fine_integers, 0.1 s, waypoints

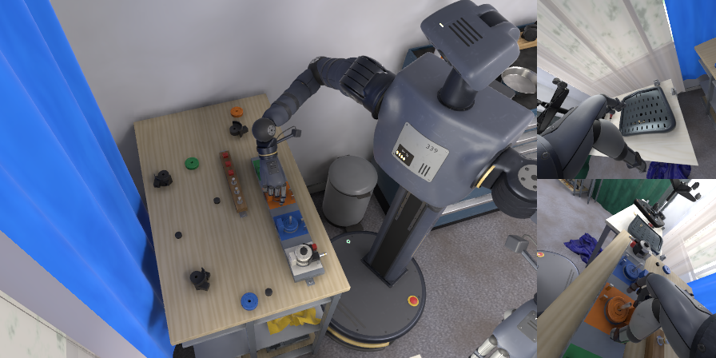R 289 -315 50, 0 -1 -100, 42 91 -1, 50, tips 15 2 124, 15 92 126, 7 43 74, -10 41 64, -22 39 57. L 380 360 400, 0 0 -100, -100 0 0, 96, tips 15 12 123, 21 -106 124, 4 -106 125, -13 -107 122, -28 -104 102. Base. Camera 809 235 1199, -38 -43 -82, -75 66 0
28875,-31482,5016,6685,30692,-112,5023,1499,214,12450,1456,9163,12585,655,4312,7354,-986,4079,6415,-2175,3916,5654,37957,35998,39962,22217,-22199,-11,9600,1509,1200,12308,2106,-10567,12423,400,-10621,12529,-1251,-10688,12155,-2812,-10439,10220,0,0,0

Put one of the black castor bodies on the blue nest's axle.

31365,-30985,7987,6523,30766,83,5068,1505,233,12451,1460,9186,12583,656,4341,7342,-988,4061,6488,-2074,3914,5849,37885,36097,39964,22220,-22198,-9,9600,1509,1198,12309,2106,-10567,12423,400,-10621,12530,-1251,-10688,12155,-2812,-10439,10221,1,-2,4
